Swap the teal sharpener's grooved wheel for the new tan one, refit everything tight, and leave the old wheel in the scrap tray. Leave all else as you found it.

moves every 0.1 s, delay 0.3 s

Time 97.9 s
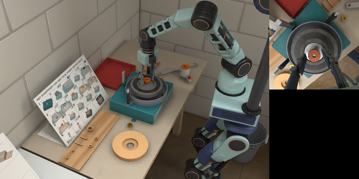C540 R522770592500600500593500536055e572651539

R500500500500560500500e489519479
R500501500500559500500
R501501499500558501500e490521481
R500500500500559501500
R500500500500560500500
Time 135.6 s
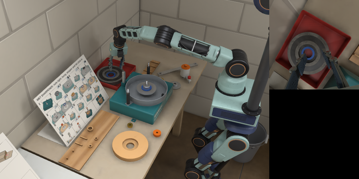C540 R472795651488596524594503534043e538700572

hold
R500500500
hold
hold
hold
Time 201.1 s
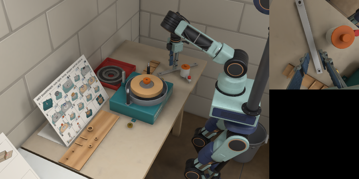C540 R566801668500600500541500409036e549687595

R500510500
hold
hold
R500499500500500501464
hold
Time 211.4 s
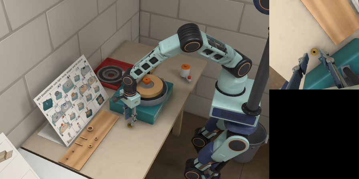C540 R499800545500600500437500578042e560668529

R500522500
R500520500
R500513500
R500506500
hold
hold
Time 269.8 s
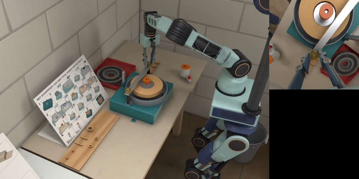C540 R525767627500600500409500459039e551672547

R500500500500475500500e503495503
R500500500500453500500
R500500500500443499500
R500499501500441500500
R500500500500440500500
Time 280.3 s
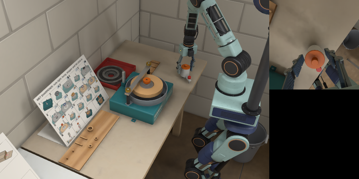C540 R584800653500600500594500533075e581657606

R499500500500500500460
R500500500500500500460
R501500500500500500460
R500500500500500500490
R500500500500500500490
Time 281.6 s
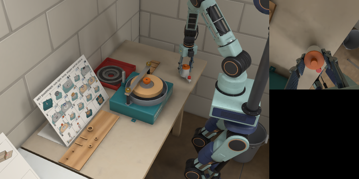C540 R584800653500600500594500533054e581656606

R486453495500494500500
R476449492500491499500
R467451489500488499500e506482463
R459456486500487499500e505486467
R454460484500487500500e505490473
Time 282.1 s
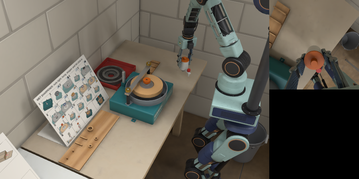C540 R578780651499600500591500541054e586646591

R451465482499487500500
R448467481499486500500
R446471481500486500500
R445474480500486500500
R445477480499487500500
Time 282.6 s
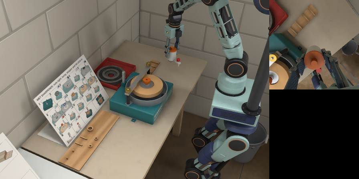C540 R554759642500600500578500562054e588641577

R445478480499487501500
R445481480500487501500
R444483479500487501500
R443489479500487501500
R447497481500489501500
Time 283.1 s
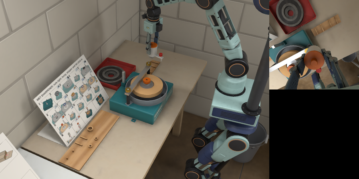C540 R524746631501600500560499580054e581644573

R457508485500492501500
R468517488500495501500
R482520493
R493516498
R499510500
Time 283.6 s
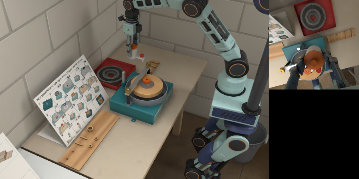C540 R499747622501600500545499589054e567653573

hold
hold
hold
hold
hold
R494500489
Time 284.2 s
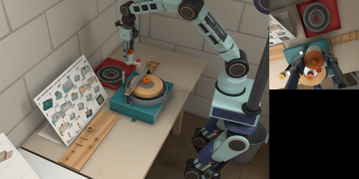C540 R497751621500600500545500589054e565655573

R489500478e495502488
R486500472500499500500
R486500474
R489503481
R494507489
R497509494
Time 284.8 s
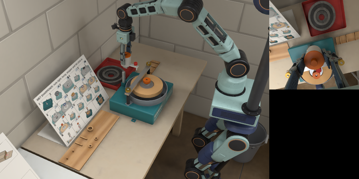C540 R491751611500600500544500590054e564656568

R500509498
R500508500
R500507501
R500507500
R500507500
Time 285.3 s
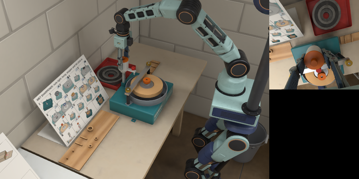C540 R490756608500600500544500590054e562657567

R500507500
R500507500
hold
R500501500
hold
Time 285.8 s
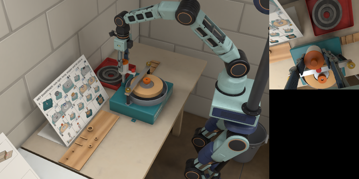C540 R490760608500600500544500590054e561658567

hold
R502500499501500501500
R503500499502500503500
R503500499502500504500
R503500499501500504520
R502500499501500502500
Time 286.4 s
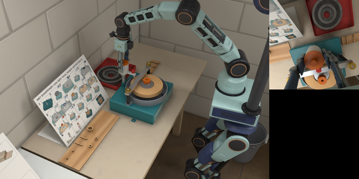C540 R490760607498600501544500590054e562657566

hold
hold
hold
hold
R499498500
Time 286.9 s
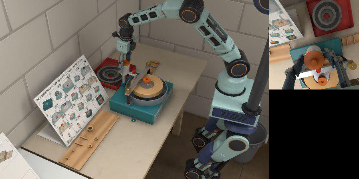C540 R491760607494600503544500590075e565654565

R499488500
R500476500
R501469500
R501467500
R504464498
R510460495500500499540
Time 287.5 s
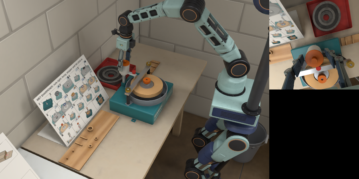C540 R491753607494600503544500590075e567652565

R523459489499500499540
R536462482499500498540
R545469477499500497540
R549475475499500497540
R551481475498500497533
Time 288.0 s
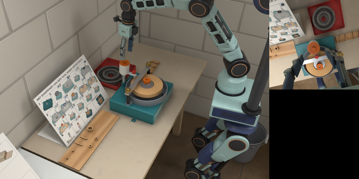C540 R498733604495600502544500590086e581642563

R553485475498500497500
R549492476
R541499479499501497500
R527507486
R514512493
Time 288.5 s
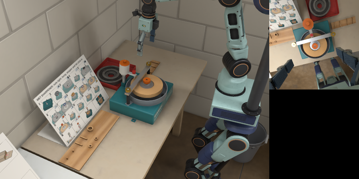C540 R525721591498600501544500590138e610632562

R505510497
hold
hold
R500500500
hold
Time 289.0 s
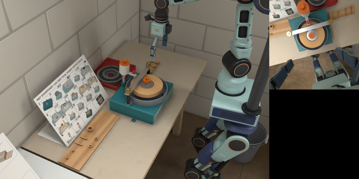C540 R535724585500600500544500590138e617631563

hold
hold
hold
hold
hold
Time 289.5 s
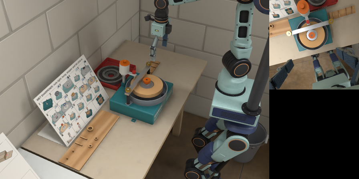C540 R535724585500600500544500590138e617631563

hold
hold
hold
hold
hold
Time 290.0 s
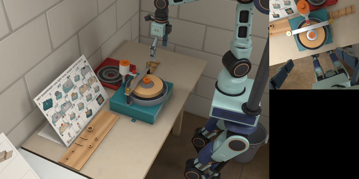C540 R535724585500600500544500590138e617631563

done
